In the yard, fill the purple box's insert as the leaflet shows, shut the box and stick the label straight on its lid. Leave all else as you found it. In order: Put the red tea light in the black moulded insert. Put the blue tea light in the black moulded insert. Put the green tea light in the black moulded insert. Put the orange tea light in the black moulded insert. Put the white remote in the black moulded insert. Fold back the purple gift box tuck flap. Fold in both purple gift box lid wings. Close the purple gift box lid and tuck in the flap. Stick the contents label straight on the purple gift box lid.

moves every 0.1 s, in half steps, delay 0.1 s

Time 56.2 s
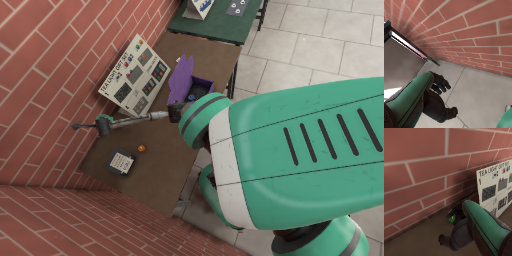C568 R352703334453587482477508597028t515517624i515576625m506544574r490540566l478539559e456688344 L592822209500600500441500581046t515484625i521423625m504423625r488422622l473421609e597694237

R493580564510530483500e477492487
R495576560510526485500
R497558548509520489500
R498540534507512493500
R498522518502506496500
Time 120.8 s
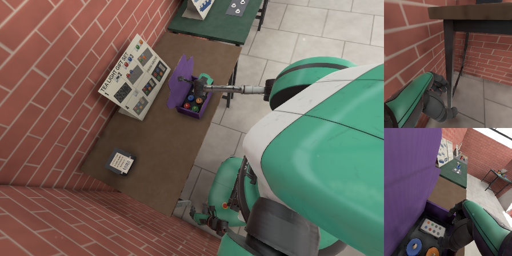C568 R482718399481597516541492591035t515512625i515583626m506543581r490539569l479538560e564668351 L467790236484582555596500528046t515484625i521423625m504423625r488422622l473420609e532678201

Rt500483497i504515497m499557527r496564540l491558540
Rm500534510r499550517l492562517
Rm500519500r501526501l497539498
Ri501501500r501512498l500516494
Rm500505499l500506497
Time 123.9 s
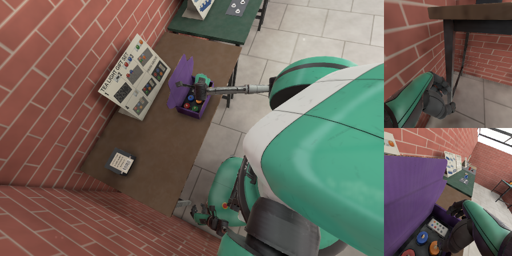C568 R477708391476595520525486596067t515508624i521587625m504592625r488593622l472591609e569666353 L467790236484582555596500528027t515473624i521432625m504431625r488432622l472431609e531678201

R461444446516470508500t500511500i500488500m500488500r500488500l500490500 Lt499506502i500499501m500501500
R462450447515470507500t500508500i500490500m500488500r500488500l500489500 Lt500497499i500502499m500502499
R465454451515472507500t500501500i500495500m500489500r500488500l500496500 Lt499507502i500498501m500500501
R472464463511478505500t500501500i500497500m500495500r500495500l500496500
R480478473508484503500t500498500i500499500m500501500r500496500 Li500498501
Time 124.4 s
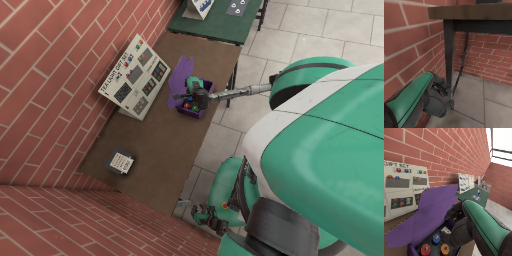C568 R466691376463589526497471596030t515525624i521569625m504571625r488572622l472572609e569664355 L467790236484582555596500528014t515466623i521438624m504436625r488435622l472433609e532678201

R488490485t501508499i500494499m500499500
Rt500501500i500499500m500498500
Rt500505499i500497499
Rt501514496i499493498m500495499
Rt500499500i500502500m500499500
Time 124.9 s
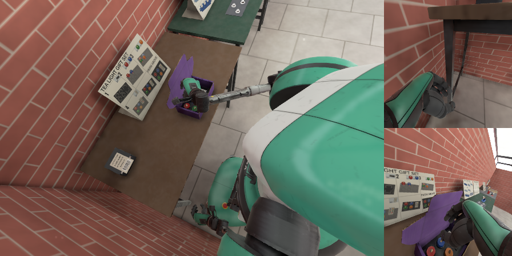C568 R463688372460588526491468594024t515527624i521565625m504568625r488568622l472570610e568664355 L467790236484582555596500528020t515471624i521436625m504436626r488435622l472433609e531678201

B500497500
Rt499491503 B499491500
B499485499
B498479499
B498473499
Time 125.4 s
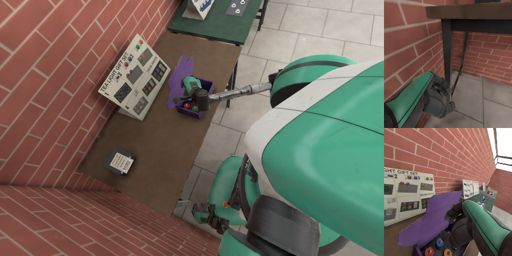C568 R465688375460588527491467594026t515526624i521567625m504567625r488568622l472570610e570664358 L468790239484582555596500528020t515471624i521436625m504436626r488435622l472433609e533678204

B497468499
B497463499
B497459499
B496455499
B496452498
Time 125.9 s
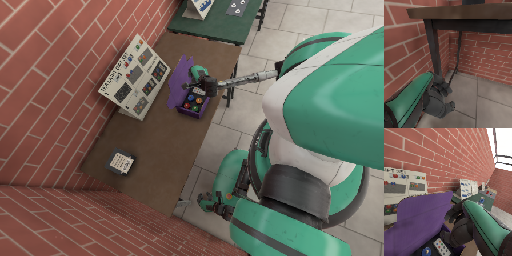C568 R474688391460588527491467594026t515526625i521567625m504567625r488568622l472570610e579664374 L477790255484582555596500528020t515471624i521436625m504436626r488435622l472433609e541678220

B496449498
B496448499
B495447499
B496447498
B496448498
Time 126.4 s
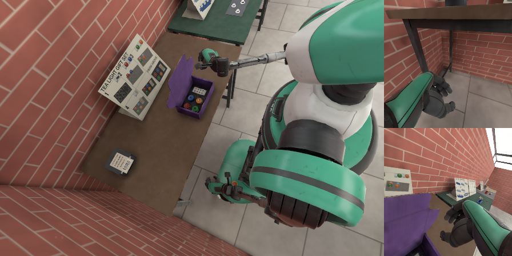C568 R487688415460588527492468594026t515526625i521567625m504567625r488568622l472570610e592664397 L490790279484582555596500527020t515471624i521436625m504436626r488435622l472433609e554678243

B496450498
B496453499
B496456499
B496459499
B497463499
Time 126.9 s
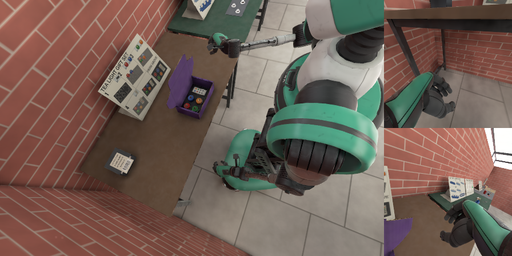C568 R501688439460588527493468594026t515526625i521567625m504567625r488568622l472570610e605664420 L502790302485582555596500526020t515471624i521436625m504436626r488435622l472433609e566678266

B498469499
B498474499
B498480499
B499486499
B499493500
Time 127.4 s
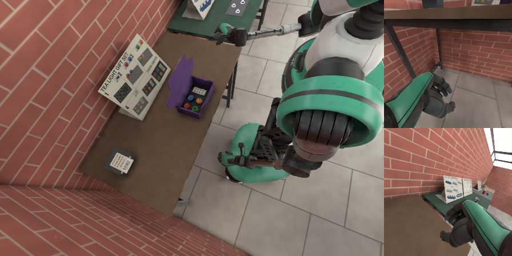C568 R509688453460588527493468594026t515526625i521567625m504567625r488568622l472570610e614664433 L510790317485582555597500526020t515471624i521436625m504436626r488435622l472433609e574678280

hold
hold
hold
hold
hold
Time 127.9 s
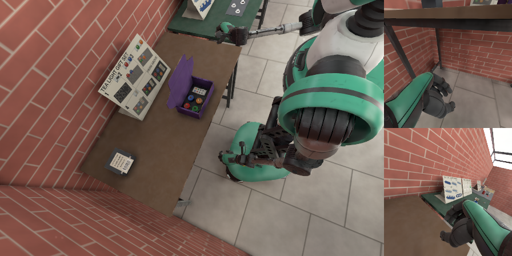C568 R510688454460588527493468594026t515526625i521567625m504567625r488568622l472570610e615664435 L511790318485582555597500526020t515471624i521436625m504436626r488435622l472433609e575678282

R492494490503494499500 L499484509
R481484474505486499500 L495462516502502501500
R467472459508478498500 L493440524503506502500
R459466449510472499500 L489426529506510501500
R452462445512468500500 L486416534510514504500
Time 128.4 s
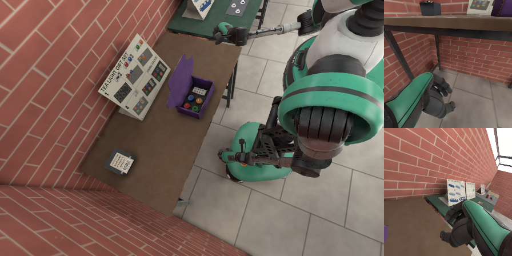C568 R507685451459587527486465593026t515526625i521567625m504567625r488568622l472570610e612664435 L510784320485582556597500525020t515471624i521436625m504436626r488435622l472433609e582676279

R449462441513468501500e468494506 L483412536511516505500
R447462442513466498500e463494508 L479412539516518505500
R447464442512466496500e459494505 L476412539517522506500
R445466441512466496500e456494503 L475414541517524506500
R445466441510468495500 L471414543520526505500
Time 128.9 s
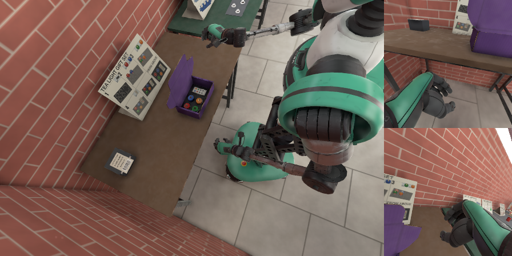C568 R492674434453585523457455578026t515526625i521567625m504567625r488568622l472570610e603663436 L506758332493575566600502509020t515471624i521436625m504436626r488435622l472433609e586670264

R445470441509468489500 L469416547518528504500
R444474442507466488500 L467418550515528502500
R444482442508466486500 L466420556511526497500
R442488441508468486500e439482493 L465422561506524494500
R440492440507468485500 L464428567501522491500
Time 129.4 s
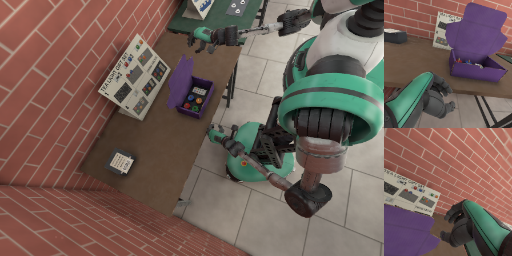C568 R479666419454587517435454560026t515526625i521567625m504567625r488568622l472570610e589661435 L501737344507565575599504487020t515471624i521436625m504436626r488435622l472433609e566666249

R441498440507470485500 L462434573495520490500
R442504441507472485500 L464442579490520494500
R446508446507474488500 L464450581487520499500
R460508459505478491500 L463460580484518507500
R475510473503484495500 L465470577487516511500
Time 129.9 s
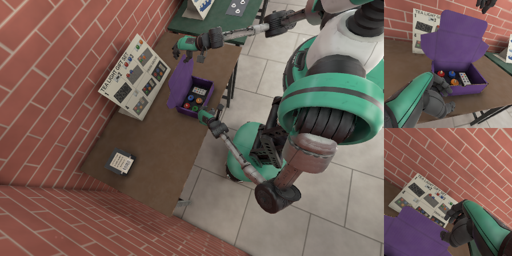C568 R462665402463592512414461533026t515526625i521567625m504567625r488568622l472570610e572656430 L492719365526568568594496467020t515471624i521436625m504436626r488435622l472433609e543666253

R488506485 L473480563494512510500
L480488544498508508500
L489494522
hold
hold
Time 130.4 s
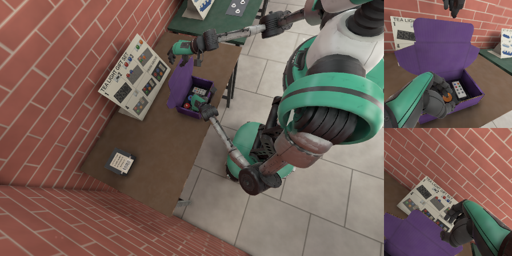C568 R459666398464593511411463527026t515526625i521567625m504567625r488568622l472570610e569655428 L485714378528574561591500458020t515471624i521436625m504436626r488435622l472433609e533669264

L500502500500500500500
hold
hold
hold
E508501
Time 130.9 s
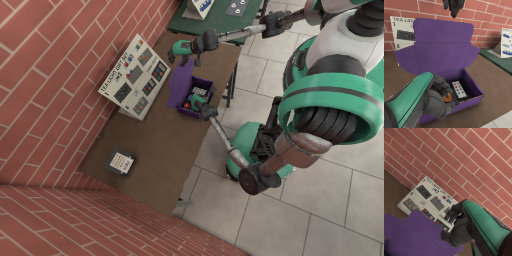C568 R459666398464593511411463527026t515526625i521567625m504567625r488568622l472570610e569655428 L485714378528574561591500458020t515471624i521436625m504436626r488435622l472433609e533669265

E532504
R500502500500498500500 E565508
E596512
E613514
E612514
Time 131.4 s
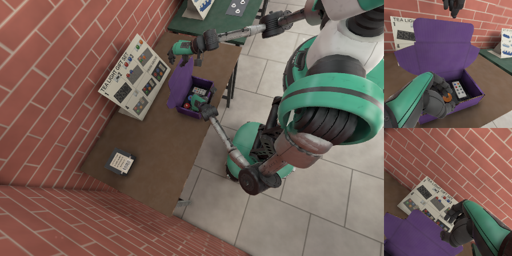C568 R459666398464593511411463526026t515526625i521567625m504567625r488568622l472570610e569655428 L485714378528574561591500458020t515471624i521436625m504436626r488435622l472433609e533669265

E593512
E559507
hold
hold
hold
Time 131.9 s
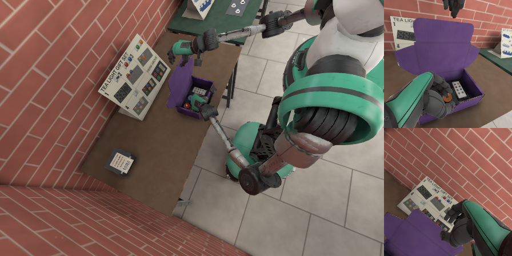C568 R459666398464593511411463526026t515526625i521567625m504567625r488568622l472570610e569655428 L485714378528574561591500458020t515471624i521436625m504436626r488435622l472433609e533669265

hold
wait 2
R498516501 L504520501
R494530502 L506538500500498500500
R492538503e503502501 L507548502
R491536503 L504550501
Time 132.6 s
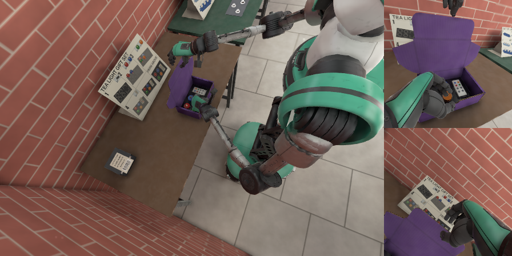C568 R458669398464593511411463526026t515526625i521567625m504567625r488568622l472570610e569656428 L486718378527574561591500459020t515471624i521436625m504436626r488435622l472433609e534669265

R489532506 L504544501
R491526503 L502534499
R496516501
L500506500
hold
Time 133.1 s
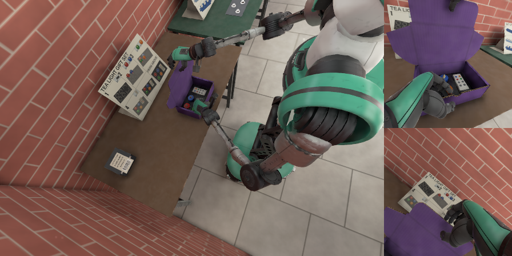C568 R456676399464593511411463526026t515526625i521567625m504567625r488568622l472570610e570657427 L486727378527574561591500459020t515471624i521436625m504436626r488435622l472433609e535671268

hold
R500502500t500505499i500499500m500498500r500497500l500497500 Lt500497500i500503500m500504500r500503500l500503500
Rt500507499i500497500m500495500r500495500l500495500 Lt500495500i500505500m500506500r500505500l500505500
Rr500495500l500494500 Lt500495500i500505500m500506500r500505500l500505500
Rt500504500i500497500m500495500r500494500l500494500 Lt500495500i500505500m500506500r500505500l500505500
Ri500496500m500495500r500494500l500494500 Lt500496500i500505500m500506500r500505500l500505500
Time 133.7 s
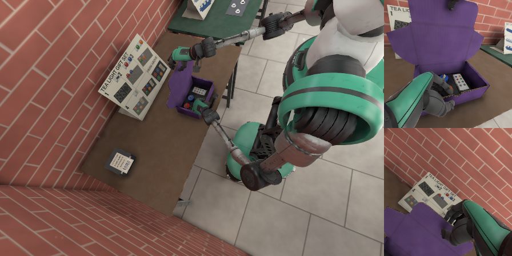C568 R456676399464593511411463526017t515532624i521565625m504563625r488564622l472566610e570657427 L486727379527574561591500459011t515467624i521440625m504441626r488440622l472437609e535671268

Rt500502500m500495500r500494500l500494500 Lt500495500i500505500m500506500r500505500l500505500
Rt500503500i500496500m500495500r500494500l501494500 Lt500495500i500506500m500505499r500505500l500505500
Rt500503500i500496500m500495500r500494500l501494500 Lt500495500i500505500m500501499r500505500l500505500
Rt500503500i500496500m500495500r500494500l500495500 Lt501497499i500502499m500503499r500507500l500507500
Rt500504500i500496500m500495500 Lt501492497i500503498m500504498r500502499
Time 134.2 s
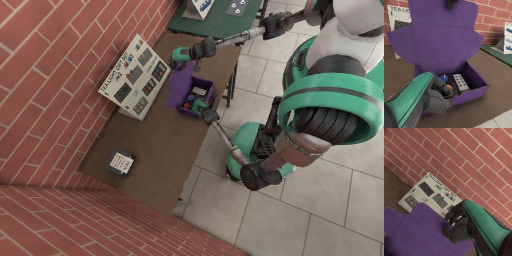C568 R456676399464593511411463526007t515536624i521559625m504556625r487555622l472556610e570657427 L486727379527574561591500459000t515462625i521447626m504447626r487447622l472445609e535671268

Rt500504500i500496500m500496500 Lt501487495i499505497m500505498r500503498
Rt500499500i500496500 Lt501486495r501503499
Ri500496500m500500499 Lt501485495i499505498m501505498r501502499
Rt500502499i500498500m500499499l501498499 Lt501486495l501502499
Rt500509498i500499499m500498499r500498499l500496499 Lr500503499
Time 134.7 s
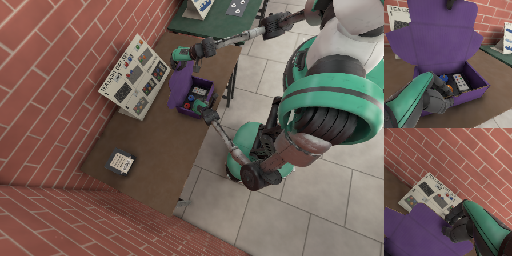C568 R456676399464593511411463526002t515536625i521554625m504552626r487551622l472553610e570657427 L486727379527574561591500459000t515462625i520448625m504448626r487448622l472449610e535671268

Rt501514496i499497498m500496499l500497500 Lm500504498r500502499
Rt501515495i499495497m500496498r500498499l501500500
R504504499501500508500m500496498l502498499
R509506497504500516500r501497499
R517508494507500525500t501513496i500495499l501498499
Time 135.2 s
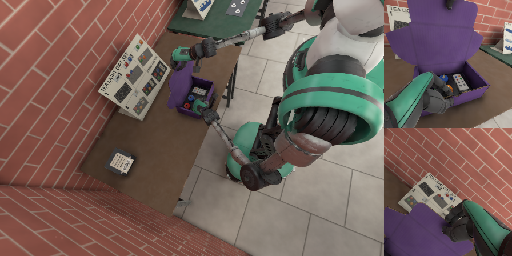C568 R456676399462592511412461526000t515538624i521554625m504551625r487551622l472552610e570657428 L486727379527574561591501459000t515462625i520448625m504448626r487448622l472449609e535671268

R521510492509500531500
R523514492509500535500
R523518492509500535500
R522522490509500537500
R521526492509500537500e545528483
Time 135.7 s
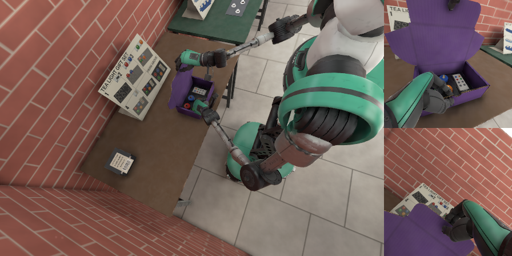C568 R460676397439578517425437521000t515538624i521554625m504551625r488551622l472553610e582664427 L486727379527574561591501459000t515461624i520448625m504448626r487448622l472449609e535671268

R523532492509500537500e540524481
R521538492509502537500
R522550490509502535500
R520560491509500535500t500511496i499493497m501494497
R516568492508500533500
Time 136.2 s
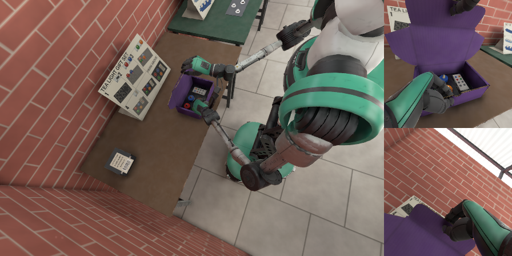C568 R466680395418551524451414514000t515541624i521555626m503553626r487552623l472554610e592670422 L486727379527574561591501459000t515461624i520448625m504448626r487448622l472449609e535671268

R511566494507500531500
R505556496505500526500i500495498m501493497l499500500
R499540498504498518500
R497526499501498508500t502513496i500497499m500493498
hold
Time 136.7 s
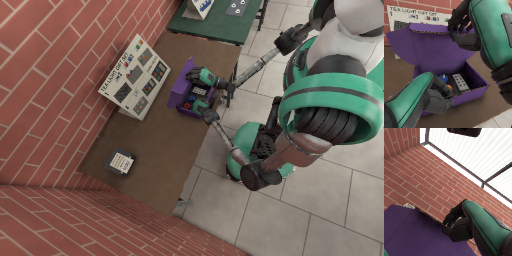C568 R468691394407526527475403507000t515538624i521553625m504553626r488552622l473551609e588671417 L486727379527574561591501459000t515461624i520448625m504448626r487448622l472449609e535671268

R499514498 Lt500486495i500504499r501503499
hold
R498514501t502510497i500498499m501494497r500496498
R500524500t501503499i500499500m500498499r500499499
R501536497496498495500t500499500i500501500m500501500r500501500
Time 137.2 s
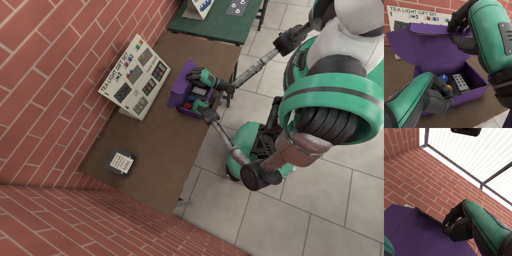C568 R468692394407524527476403506002t514537625i521554625m504555627r487553623l472551609e587671417 L487727379527574561591501459000t515461624i521447625m504448626r488448622l472449609e535671268

R501542497495498491500t500499500l500502500
R500540500495500491500t500500499i500501499m500499499r501499499l500503500
R496540501494500489500t500500499i500502499m501497498r501499499l500504500
R492538503496500489500t500498499i500506500m501501497r501503498l500506500
R488532507496500489500t500491500i500511501m501507497r501509499l499511500
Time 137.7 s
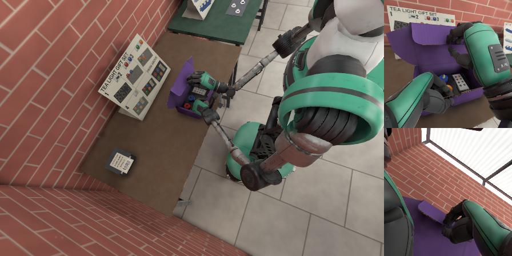C568 R469701393408530526471405509010t514534625i521556624m503562628r487556623l473554609e587672415 L486727379527574561591501459000t515461624i521447625m504448626r488448622l472449609e535671268

R486528507497500491500m501509497r500512499l500513500 L500504500499498498500
R489518506498500494500t501495500m500505497r500508499l500511500
R496506501m500501498
R512492493i500501500m500498499r500501500
R532482488m500498500
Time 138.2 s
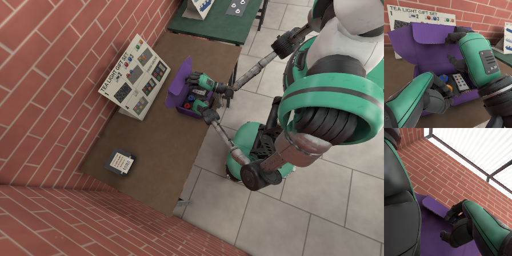C568 R467705394410535525466406510028t515526624i521567626m504571624r488568621l473569609e585672413 L486727379527574561591500459000t515461624i521448625m504448626r488448622l472449609e535671268

R551478488m500497501
R562478494m500496501
R559484500m500497501r500499500
R546492502
R526498501
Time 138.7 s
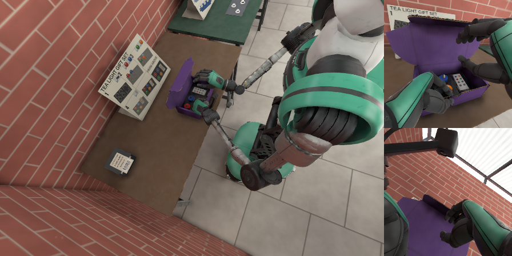C568 R481700392410536525466407510026t515526624i521567625m504567625r488568622l473570609e597673419 L487727379527574561591500459000t515461624i521448625m504448626r488448622l472449609e535671268

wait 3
Lt500493497i500502499m500502499r500502499l501501500
Lt499500500i500501500m500501500r500499500l500499500
Lt500501500i500499500m500499500
Lt500501500i500498500m500498500r500498500l500498500
Lt500501500i500497500m500497500r500497500l500497500
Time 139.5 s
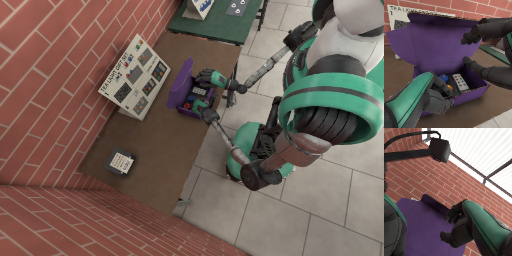C568 R483699393410536525466407510026t515526624i521567625m504567625r488568622l473570609e600672421 L486727379527574561591500459000t515463625i521447626m504448626r488448622l472449609e535671268

Lt500502500i500497500m500497500r500497500l500497500
Lt500508500i500491500m500490500r500491500l500492500
Lt500511500i500488500m500488500r500492499l500485500
Lt500508500r500491499l501490500
Lr500493500l500492500
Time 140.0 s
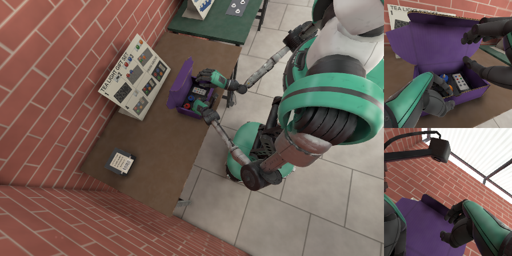C568 R483699393410536525466407510026t515526624i521567625m504567625r488568622l473570609e600672421 L486727378527574561592500460013t515468625i521440625m504440626r488441622l472442609e535671268

Ll500496500
hold
hold
Lm500500499
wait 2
R508498504497498497500 L500490500
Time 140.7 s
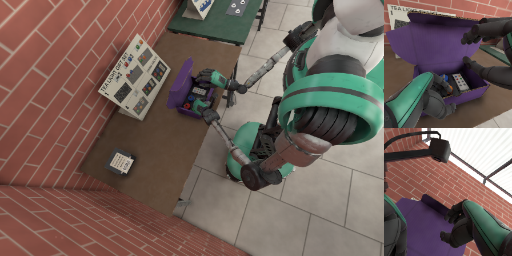C568 R483699393410536525466407510026t515526624i521567625m504567625r488568622l473570609e600672421 L486727379527574561592500460027t515474625i521433625m504433625r488432622l472430610e535671268

R524490506492496495500 L497472499
R538480516486494490500 L494456485503500501500
R549468529480492486500 L492448460506498504500
R551456541475492484500 L483452432514494508500
R545450552474490482500 L471466410519492512500
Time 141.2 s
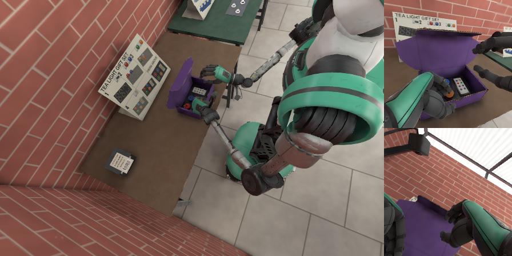C568 R488696395412542519460410516026t515526624i521567625m504567625r488568622l473570609e609669428 L486720376526574562592501460027t515474625i521433625m504433625r488432622l472430610e536669262

R530448559472490481500 L462476401525490516500
R517452564472490481500 L455478399528492519500
R506462564472490482500 L450476405527498520500
R496472563472490482500 L447472409522506520500e434404448
R488484560470488483500 L434466424514512514500e428412473
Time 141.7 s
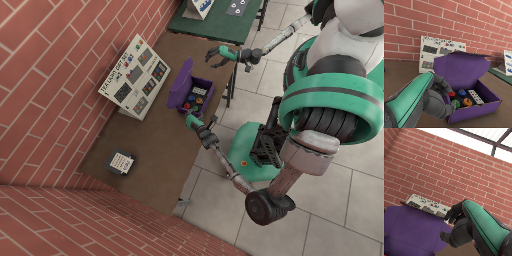C568 R498683411421561496442426535026t515526624i521567625m504567625r488568622l473570609e622653445 L476709351512561578592523468027t515474625i521433625m504433625r488432622l472430610e533653242

R482492556470488483500 L420462455504518505500e425428500
R477500553472488482500 L407460489494514496500e425444523
R474506552472488482500 L402464519487506488500e425456540
R472512551472488482500 L406466541486496484500
R470518547472486482500 L419468553488492485500
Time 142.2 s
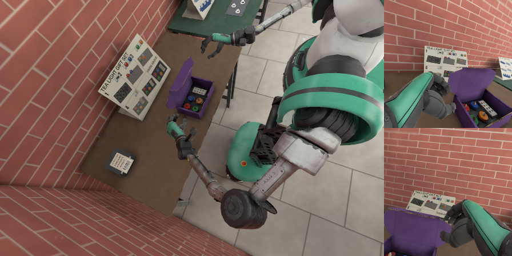C568 R493681424433568471427447544026t515526624i521567625m504567625r488568622l473570609e620641454 L455700342519560578588525460027t515474625i521433625m504433625r488432622l472430610e514636243

R468522546472486482500 L443470555492492490500
R465526543472488482500 L469476550
R465530538472488482500 L489488534497498499500
R466534534475490484500 L497496516
R468534529480492486500
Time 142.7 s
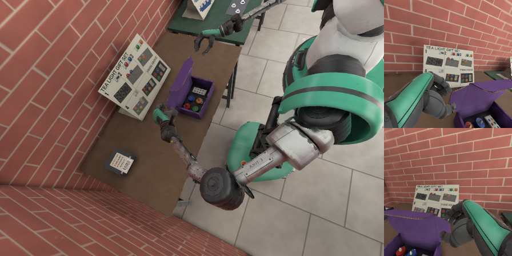C568 R484687434449566445415472545026t515526624i521567625m504567625r488568622l473570609e608633459 L442694354520563575591516463027t515474625i521433625m504433625r488432622l472430610e502630254

R473532519485494488500
R483524511491496493500
R493512505
hold
hold
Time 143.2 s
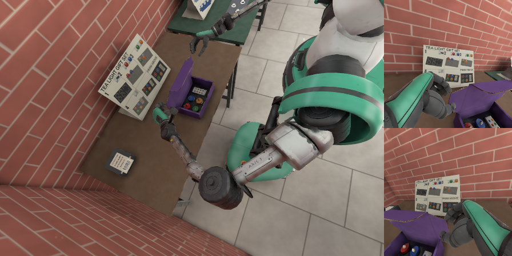C568 R479693439457562434411484543026t515526624i521567625m504567625r488568622l473570609e596631458 L441693355520563575592516463027t515474625i521433625m504433625r488432622l472430610e502629254

hold
hold
R488508496497500492500 L495506508497500492500
R476512494494498485500 L487508516494498485500
R464514494492498477500 L477510525492498479500
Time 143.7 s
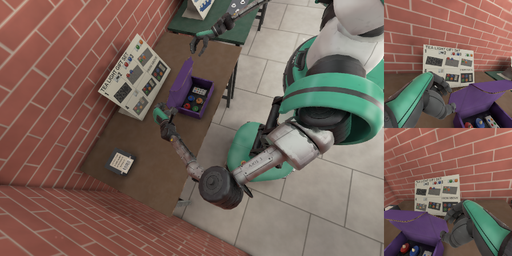C568 R479693439457563435411485543026t515526624i521567625m504567625r488568622l473570609e595630459 L442694355520563575592515463027t515474625i521433625m504433625r488432622l472430610e501629255

R460518495490500474500 L474516529489498476500
R462522488492500477500 L482520532489498481500
R469526479496500484500 L493524532491498486500
R480526473 L505526530
R489522476499500498500 L511522524
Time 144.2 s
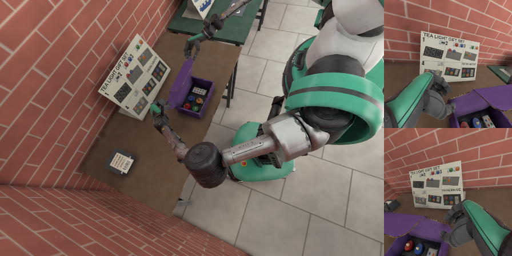C568 R469699435471564429410506543026t515526624i521567625m504567625r488568622l473570609e577623455 L437698363531564570593494464027t515474625i521433625m504433625r488432622l472430610e493621270

R496516484 L509514514500500500500
hold
hold
hold
Rt500505500i500495500m500495500r500495500l500495500 Lt500493500i500505500m500504500r500505500l500505500
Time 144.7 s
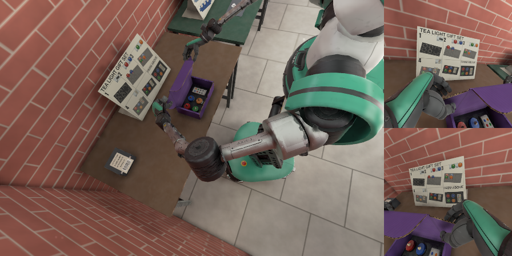C568 R468701432472564429410507542026t515526624i521567625m504567625r488568622l473570609e575625453 L439701366532564570593493464027t515474625i521433625m504433625r488432622l472430610e492623273

hold
Rt500505500i500494500m500495500r500495500l500495500 Li500505500m500504500r500505500l500506500
Rt500505500i500494500m500495500r500495500l500496500 Lt500500499i500505500m500504500r500505500l500506500
Rt500505500i500494500m500495500r500495500l500496500 Li500505500m500504500r500505500l500506500
Rt500505500i500494500m500495500r500495500l500496500 Lt500501500i500506500m500504500r500505500l500506500
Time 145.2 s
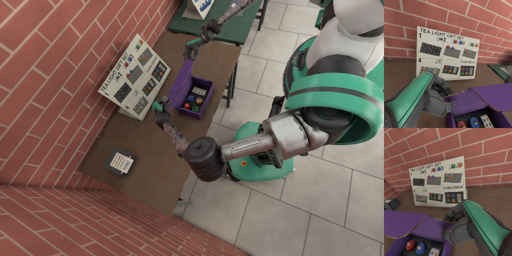C568 R468701432472564429410507543012t515532625i521559626m504560625r488561622l472563609e575625453 L439701366532564570593493464015t515469624i521440626m504439625r488439622l472438610e492623273

Rt500505500i500494500m500495500r500495500l500496500 Li500506500m500505500r500505500l500506500
Rt500505500i500494500m500495500r500495500l500496500 Lt500501500i500506500m500505500r500505500l500506500
Rt500505500m500495500r500495500l500496500 Li500506500m500505500r500505500
Rt500504499i500497499m500500499r500493500l500493500 Lm500505500r500504500
Rt501512495i500494497m500499498r500495499l500493500 Lt500498500i500502499m501500500
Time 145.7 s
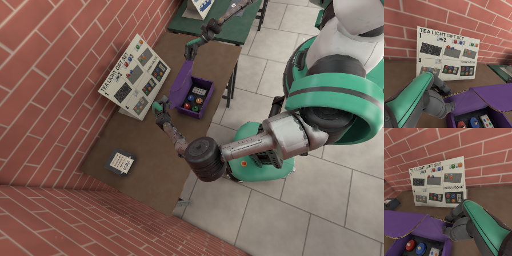C568 R468701432472564429410507543001t515537625i521552626m504553626r488554622l472557609e575625453 L439701366532564570593493464009t515470624i521448626m504446625r488447622l472447610e492623273

Rt502519492i499491496m500497498 Lt501492498i500504498m500500499
Rt502521491i499490495m500496498r501496498 Lt500497500i501500500m500502500
Rl500498500 Lt500495500i500499500
Lt500496500i500502499m500499500r500504500l500504500
Ri499489496 Lt501488496i499506497m500500498
